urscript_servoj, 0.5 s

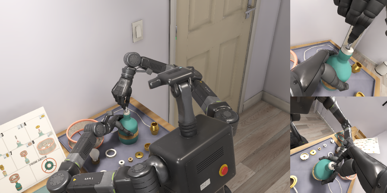R joints 106 23 -65 80 116 -91 -46, 503 -20 961, 1 1 -100, -34 94 1, 0, tips 16 37 123, 17 56 125, 6 45 63, -10 43 56, -22 42 51. L joints 81 40 -73 105 99 -37 38, 494 -31 835, -41 -71 -57, -86 50 -1, 96, tips 16 9 122, 21 -106 123, 4 -99 126, -12 -100 122, -28 -99 105. Torso joints 139. Base. Camera -534 694 1910, 63 -51 -58, -65 -76 -3
servoj([1.8514, 0.4006, -1.1344, 1.4021, 2.0287, -1.5807, -0.7975]) # right
rq_move(255) # right
set_thumb([0.016, 0.037, 0.123]) # right
set_index([0.017, 0.056, 0.125]) # right
set_middle([0.006, 0.045, 0.063]) # right
set_ring([-0.010, 0.043, 0.056]) # right
set_little([-0.022, 0.042, 0.051]) # right
servoj([1.4092, 0.7030, -1.2686, 1.8250, 1.7296, -0.6391, 0.6667]) # left
rq_move(0) # left
set_thumb([0.016, 0.009, 0.122]) # left
set_index([0.021, -0.106, 0.123]) # left
set_middle([0.004, -0.099, 0.126]) # left
set_ring([-0.012, -0.100, 0.122]) # left
set_little([-0.028, -0.099, 0.105]) # left
set_torso([0.139])
set_base([0.000, 0.000, 0.0000])

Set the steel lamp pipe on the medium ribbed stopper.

servoj([1.8391, 0.4044, -1.1367, 1.4096, 2.0209, -1.5735, -0.8016]) # right
set_thumb([0.018, 0.050, 0.119]) # right
set_index([0.019, 0.043, 0.121]) # right
set_little([-0.021, 0.041, 0.051]) # right
servoj([1.4107, 0.7019, -1.2694, 1.8237, 1.7301, -0.6417, 0.6684]) # left
rq_move(39) # left
set_thumb([0.015, 0.007, 0.123]) # left
set_index([0.021, -0.102, 0.124]) # left
set_middle([0.004, -0.093, 0.125]) # left
set_ring([-0.012, -0.097, 0.123]) # left
set_little([-0.027, -0.099, 0.105]) # left
